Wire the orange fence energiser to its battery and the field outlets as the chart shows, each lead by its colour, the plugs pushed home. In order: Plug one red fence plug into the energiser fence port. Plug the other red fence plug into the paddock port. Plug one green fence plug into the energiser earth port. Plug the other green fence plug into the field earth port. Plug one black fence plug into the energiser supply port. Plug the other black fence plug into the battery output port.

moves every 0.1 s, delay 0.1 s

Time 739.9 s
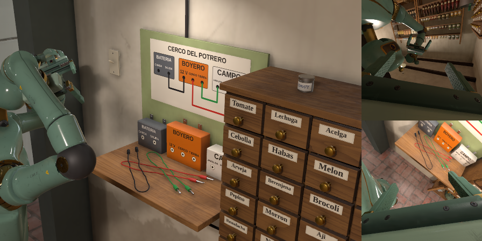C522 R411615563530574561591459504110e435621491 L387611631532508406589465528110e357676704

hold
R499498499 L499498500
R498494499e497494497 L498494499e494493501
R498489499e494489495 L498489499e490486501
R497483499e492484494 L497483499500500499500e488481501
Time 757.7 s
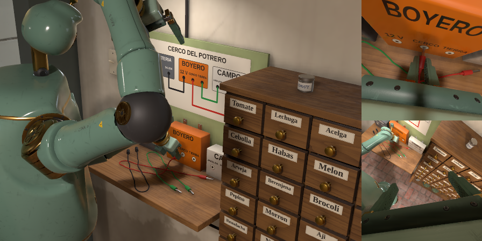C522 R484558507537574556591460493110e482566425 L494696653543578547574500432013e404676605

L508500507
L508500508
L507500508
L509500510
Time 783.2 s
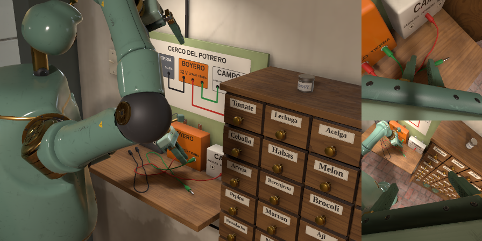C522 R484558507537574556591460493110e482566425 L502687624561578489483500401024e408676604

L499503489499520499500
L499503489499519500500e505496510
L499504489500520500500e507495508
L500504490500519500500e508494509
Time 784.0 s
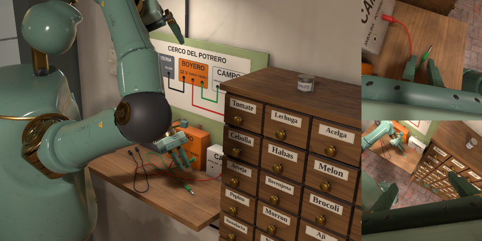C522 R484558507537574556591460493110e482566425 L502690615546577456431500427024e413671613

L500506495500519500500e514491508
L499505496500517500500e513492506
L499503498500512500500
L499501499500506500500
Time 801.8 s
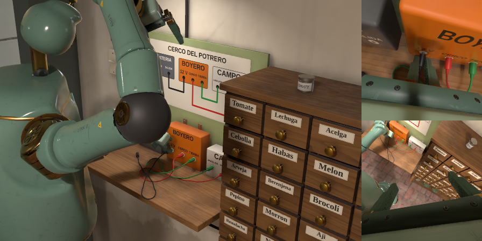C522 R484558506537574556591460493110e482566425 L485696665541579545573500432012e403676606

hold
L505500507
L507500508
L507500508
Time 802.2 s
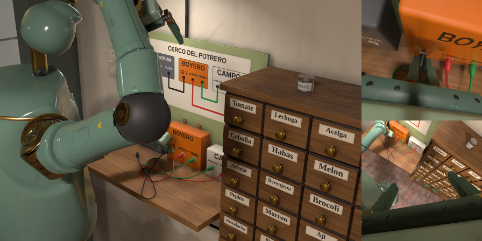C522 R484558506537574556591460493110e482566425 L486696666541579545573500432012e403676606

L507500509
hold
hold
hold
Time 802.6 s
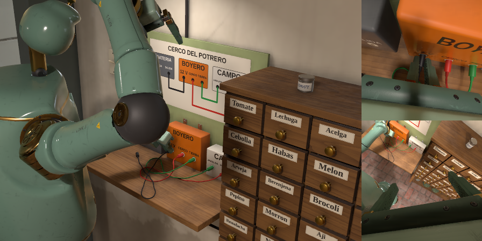C522 R483558506537574556591459493110e482566425 L486696666541580545573501432012e405676607

hold
L503500505
L500500502
L499500500e493501501
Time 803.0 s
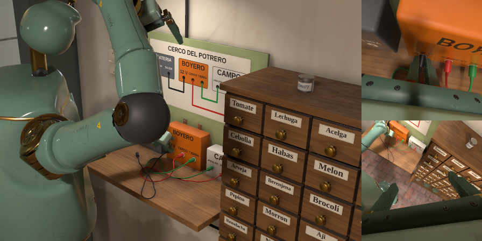C522 R484558506537574556591460493110e482566425 L486696666541580545573500432012e404676607

L499500500
L499500500
hold
hold
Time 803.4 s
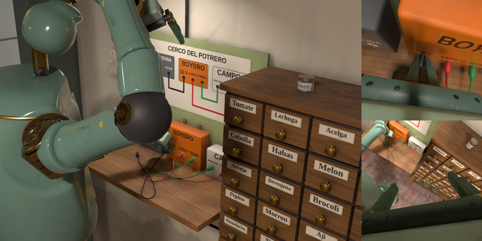C522 R484558507537574556591460493110e482566425 L486696666542578546573500432012e403676607

L499500499500500500512
hold
hold
hold
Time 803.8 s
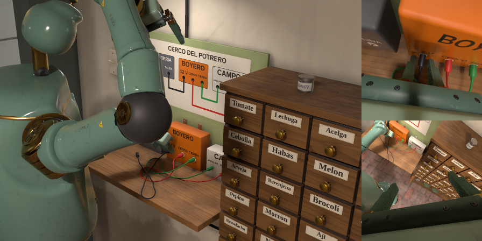C522 R484558507537574556591460493110e482566425 L486696666542578546573500432024e402676607

L499498500
L495492497
L490486494500499500500
L485483493500495500500
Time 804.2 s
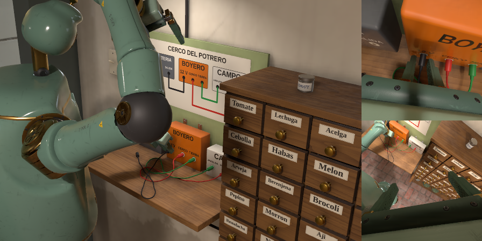C522 R484558507537574556591460493110e482566425 L485695666542578546574500432024e402676606

L481484494500491500500
L479486497500487500500
L478489500500484501500
L477493502500482501500
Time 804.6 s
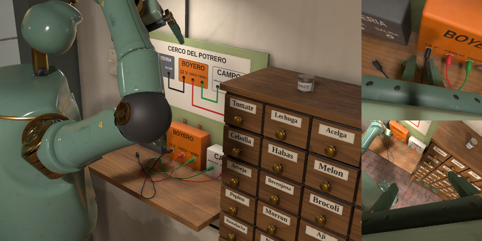C522 R484558507537574556591460493110e482566425 L478688663537578550581500441024e402678600

L476495503500481500500
L475498505501482500500
L476500506501482501500e502501491
L477503507500482501500
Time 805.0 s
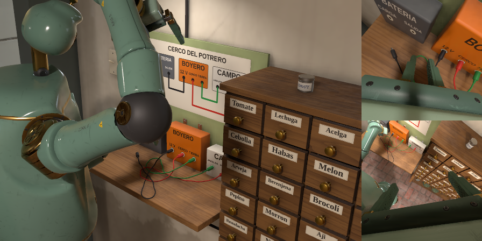C522 R484558507537574556591460493110e482566425 L468686664523578558593500464024e404679593

L479505508500482500500
L481507508500482500500
L482508507501482500500
L485509507501482501500
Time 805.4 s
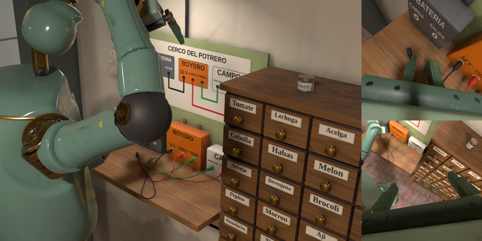C522 R484558507537574556591460493110e482566425 L459689667507579561599500489024e406679590

L488510506500483501500
L493509504500485500500
L496507503501489500500
L499503501501494500500
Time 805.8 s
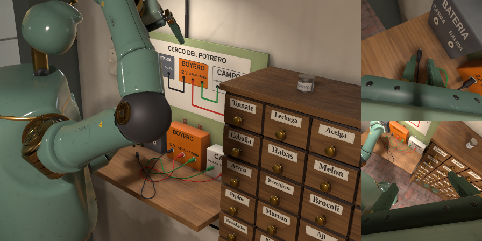C522 R484558507537574556591460493110e482566425 L453693669491579561599500514024e411678588

L499500500500498500500
hold
L500500500
L500501501
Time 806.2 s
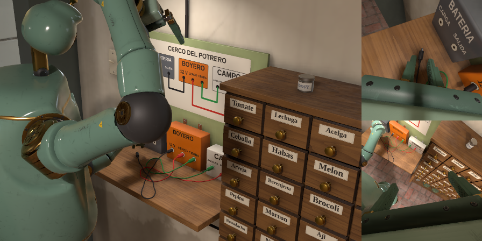C522 R484558507537574556591460493110e482566425 L453694670488578561598500520024e412677587

L499506505
L497512509e492502510
L497517511e489502512
L497519511
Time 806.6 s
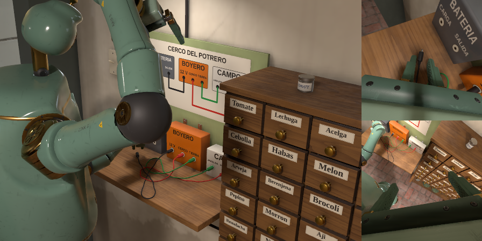C522 R484558507537574556591460493110e482566425 L453696672488578561598500520024e410678589

L498519508
L498517505
L499513502
L500509501
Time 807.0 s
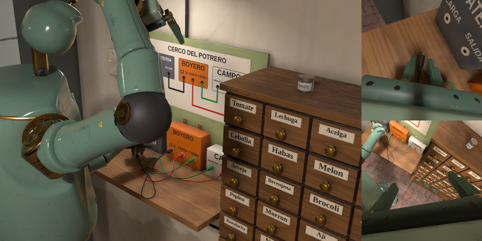C522 R484558507537574556591460493110e482566425 L452704675488578561598500520024e407678593

L500504500
hold
hold
L500502500499500500476
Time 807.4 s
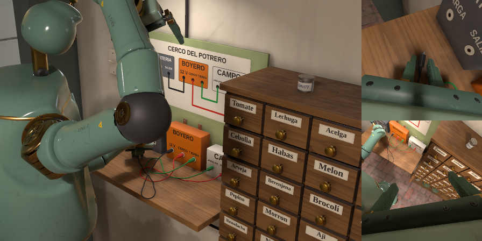C522 R484558506537574556591460493110e482566425 L452706676488578561598500520024e406678593

hold
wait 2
L498500500
L498493500
L499483499500501501500
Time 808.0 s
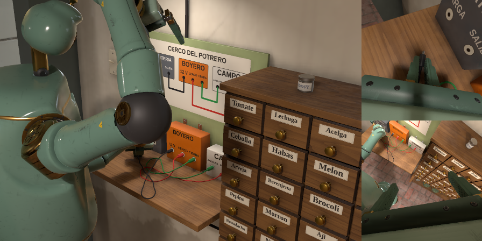C522 R484558507537574556591460493110e482566425 L452706676488579561598499519013e406678593

L502477498500504500500
L502477498500508500500
L502480498500513500500e490502504
L503483497500516500500e485502506
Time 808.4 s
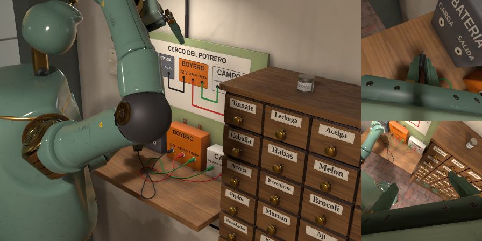C522 R484558507537574556591460493110e482566425 L452698675492579561599500513013e407678592

L504486497500517500500e484502506
L504489497500518500500
L505492497499518500500
L505495497499517500500
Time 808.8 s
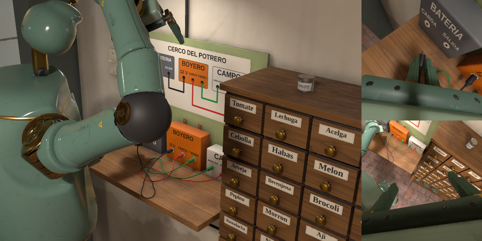C522 R484558507537574556591460493110e482566425 L454692674507578562599500488013e401679595

L505499497500517500500
L506500498500517499500
L507503499499517499500
L507506501499518500500e478496518
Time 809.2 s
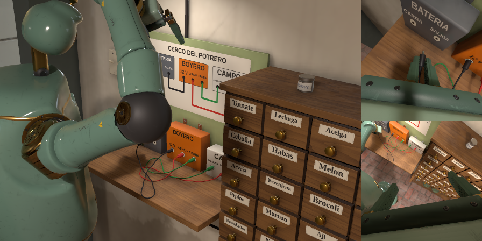C522 R484558507537574556591460493110e482566425 L456691672522578558593500464013e394679598

L507509503500518500500
L507510504500517500500
L507510504499515499500
L505508503499511499500
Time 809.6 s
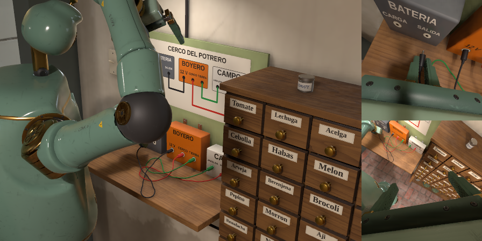C522 R484558507537574556591460493110e482566425 L460694673536578550581501441013e385677605

L502504502500506500500
hold
hold
L502500504
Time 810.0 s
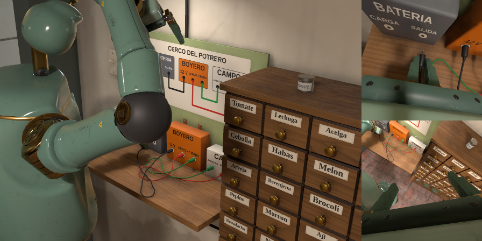C522 R484558507537574556591460493110e482566425 L461696674541579546574500433013e382676609

L504499510
L505499513
L505499513
L506499511
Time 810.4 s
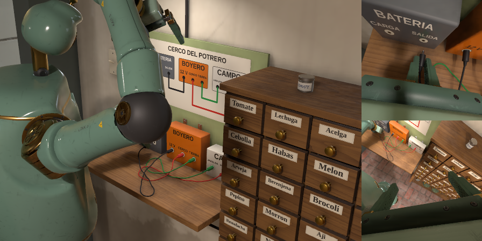C522 R484558507537574556591460493110e482566425 L463696678541579546574500433013e384675611

L507499508
L506499506
L505500506
L506499507
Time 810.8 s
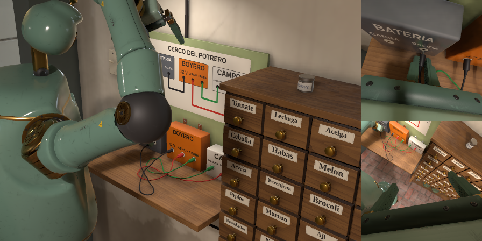C522 R484558507537574556591460493110e482566425 L465696682541579546574500433013e387674614

L506499507
L505499506
hold
hold
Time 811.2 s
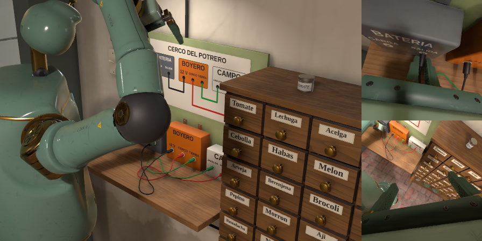C522 R484558506537574556591460493110e482566425 L466696683541579545574501433013e389673616

hold
L505500506
L506500506
L506500507
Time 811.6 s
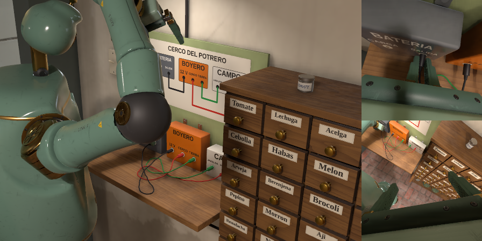C522 R484558506537574556591460493110e482566425 L467696684541579545574500433013e389673616

L507500508
L508500509501500498500
hold
L507499508
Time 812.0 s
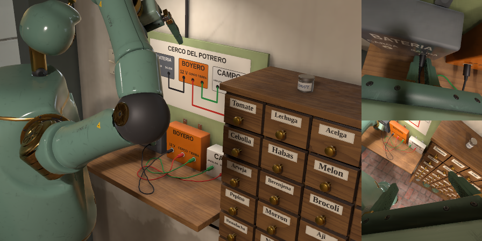C522 R483558506537574556591459493110e482566425 L467696684540580545574501432013e390673617

hold
hold
L504499505
L501499502
L500499500
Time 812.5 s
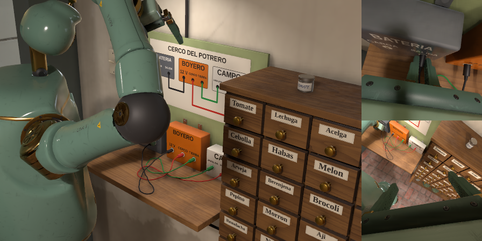C522 R484558506537574556591460493110e482566425 L467696684541580545574500432013e390673617

L500499499
L500499499
hold
hold
L500499499500500500513
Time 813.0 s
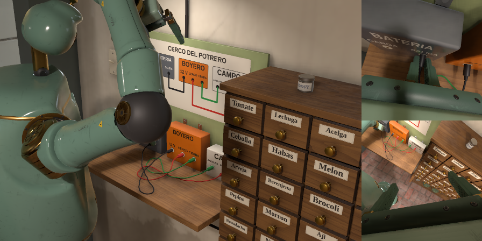C522 R484558507537574556591460493110e482566425 L467696684542579546574500433013e388673616

hold
hold
hold
L497495498
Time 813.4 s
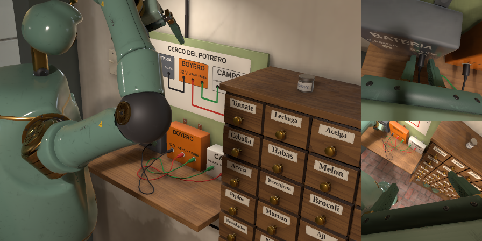C522 R484558507537574556591460493110e482566425 L467696684542579546574500433026e388674616

L492486495
L487477493
L483472492
L479468492500502500540
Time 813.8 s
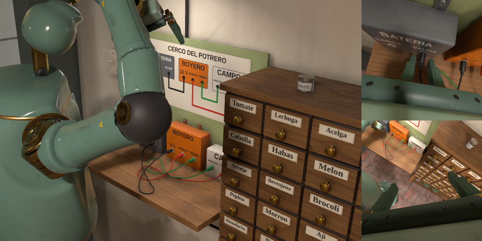C522 R484558507537574556591460493110e482566425 L464691682542578546574500433026e387674615

L477467492500506499540
L476467493501509499540
L477468494501512498525
L479468494501514498500
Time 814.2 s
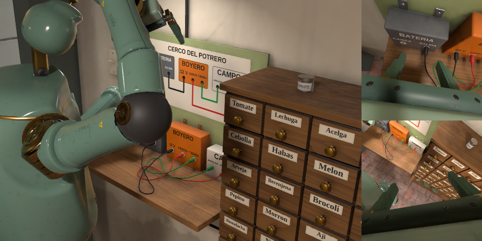C522 R484558507537574556591460493110e482566425 L455677678546577543569500427066e380673615

L481470493501515498500
L485475494501514498500
L490481495501512498500
L495488497501508499500
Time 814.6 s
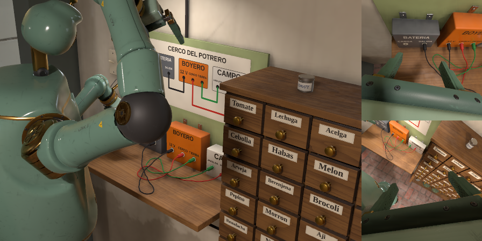C522 R484558507537574556591460493110e482566425 L447665675556575535553500415080e371669620

L498495499500504500500
hold
hold
hold
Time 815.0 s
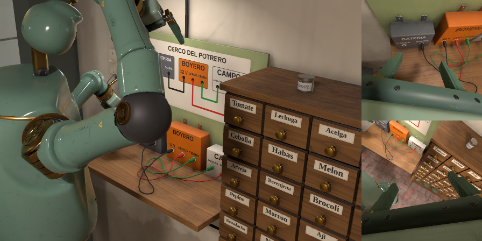C522 R484558507537574556591460493110e482566425 L445662674559574531546500411080e368667622

hold
hold
hold
hold
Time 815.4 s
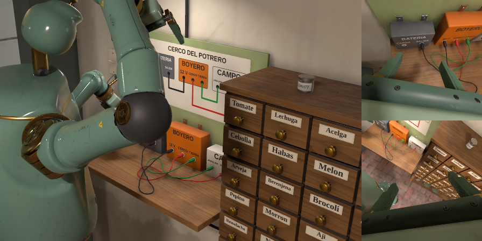C522 R484558507537574556591460493110e482566425 L445662674559574531546500411080e368667622

hold
hold
hold
hold
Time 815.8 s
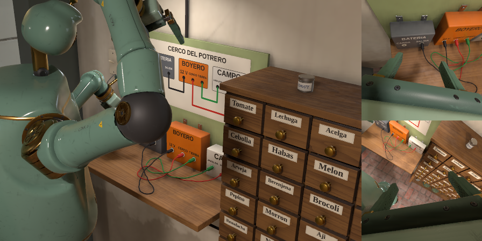C522 R484558507537574556591460493110e482566425 L445662674559574531546500411080e368667622

done
